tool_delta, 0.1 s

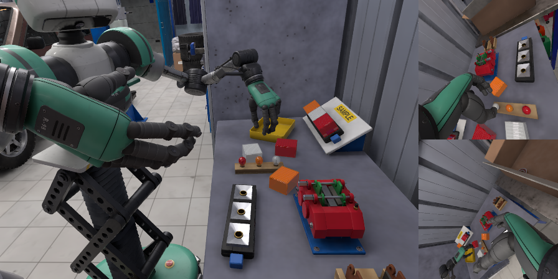R -72 105 316, 47 14 87, 66 60 -45, 96, tips 15 -12 123, 21 106 124, 4 106 125, -13 107 122, -28 104 102. L 136 349 749, 1 100 2, -45 -1 89, 36, tips 15 -21 124, 24 -72 125, 6 -72 125, -10 -40 66, -21 -39 59. Base. Camera 513, -3 45 89, 100 8 0

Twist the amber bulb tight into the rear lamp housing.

R500500500t500500500i500500500r500500500 L503507528501501501499t500500500i500500500m500500500r500500500l500500500 B500500500
